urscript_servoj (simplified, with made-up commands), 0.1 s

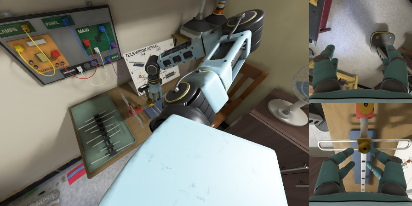R joints 48 119 -75 130 91 -60 43, 260 -455 919, 0 1 -100, 86 -51 0, 34, tips 19 -22 131, 19 28 131, -19 22 131, -19 -22 131. L joints -67 77 94 122 100 -115 110, 306 441 1111, 0 0 -100, 0 -100 0, 112, tips 19 66 131, 19 -66 131, -19 -66 131, -19 66 131. Torso joints 723. Base. Head -66 52. Camera 84 -67 1416, 25 -56 -79, -91 -41 0
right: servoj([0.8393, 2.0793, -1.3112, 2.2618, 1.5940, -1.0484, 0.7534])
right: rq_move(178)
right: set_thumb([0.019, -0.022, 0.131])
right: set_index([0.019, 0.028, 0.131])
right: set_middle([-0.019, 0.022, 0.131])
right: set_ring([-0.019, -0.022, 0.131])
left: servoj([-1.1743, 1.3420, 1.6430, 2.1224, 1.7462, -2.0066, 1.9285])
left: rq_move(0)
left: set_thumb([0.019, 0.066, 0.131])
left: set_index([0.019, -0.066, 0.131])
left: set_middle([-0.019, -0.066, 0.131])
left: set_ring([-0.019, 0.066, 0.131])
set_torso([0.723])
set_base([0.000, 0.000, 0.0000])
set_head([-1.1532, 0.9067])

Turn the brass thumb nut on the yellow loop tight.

right: servoj([0.8438, 2.0833, -1.3020, 2.2082, 1.6337, -1.0690, 0.6876])
right: rq_move(195)
right: set_index([0.019, 0.021, 0.131])
right: set_middle([-0.019, 0.023, 0.131])
left: servoj([-1.1743, 1.3427, 1.6432, 2.1213, 1.7461, -2.0069, 1.9282])
set_base([0.000, 0.000, -0.0008])
